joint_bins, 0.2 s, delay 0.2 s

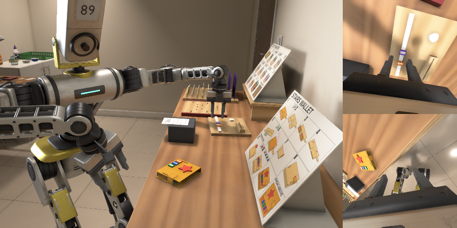R joints 100 50 -97 109 -68 69 -129, 412 -115 96, -4 42 -91, 7 -90 -42, 70. L joints 109 109 -99 99 -94 100 -59, 253 577 67, 0 -1 -100, 76 65 0, 36. Torso joints 282. Base. Camera 990 -481 505, -67 67 -32, 71 71 1

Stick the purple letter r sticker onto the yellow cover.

128 128 128 128 128 128 128 163 128 128 128 127 128 128 128 83 128 128 128 128
